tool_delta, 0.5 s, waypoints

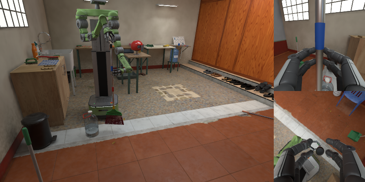R -270 158 1749, 39 89 -25, -53 0 -85, 35, tips 19 -25 146, 18 25 147, -18 26 146, -18 -25 146. L -278 517 1763, -78 0 -63, -63 0 78, 15, tips 19 15 146, 18 -15 146, -18 -15 146, -18 16 146. Base. Camera 1347, 1 39 92, 100 -2 0

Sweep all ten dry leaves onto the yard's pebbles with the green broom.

R501501497500500500490t500505500i500495500m500495500r500505500 L501500500500500500486t500476489i499537478m499537477r499465478 B500500500
